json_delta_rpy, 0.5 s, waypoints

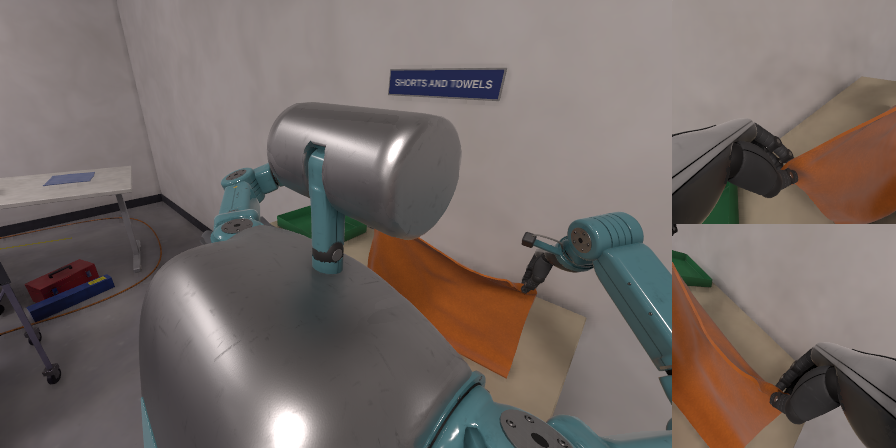R 561 -109 1042, -7 19 -98, 94 34 0, 0, tips 18 42 122, 19 59 125, 3 56 124. L 539 314 1074, -1 -21 -98, -100 0 1, 0, tips 16 -42 123, 25 -54 125, 5 -51 124. Base. Camera -110 -242 1438, 60 68 -42, 76 -65 2

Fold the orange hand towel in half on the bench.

{"right": {"position": {"x": 1.3, "y": 0.2, "z": 13.0}, "rotation": {"roll": 0.0, "pitch": 0.0, "yaw": 0.3}, "thumb": {"thumb_x": 0.3, "thumb_y": 20.4, "thumb_z": -9.8}, "index": {"index_x": 0.8, "index_y": -19.0, "index_z": -8.1}, "middle": {"middle_x": 0.8, "middle_y": -7.3, "middle_z": -3.7}}, "left": {"position": {"x": 1.3, "y": -1.0, "z": 14.4}, "thumb": {"thumb_x": 2.1, "thumb_y": -25.1, "thumb_z": -12.1}, "index": {"index_x": -5.4, "index_y": 17.9, "index_z": -8.9}, "middle": {"middle_x": -0.2, "middle_y": 7.3, "middle_z": -4.2}}, "base": {"forward": 0.0, "left": 0.2, "turn_left": 0.0}}
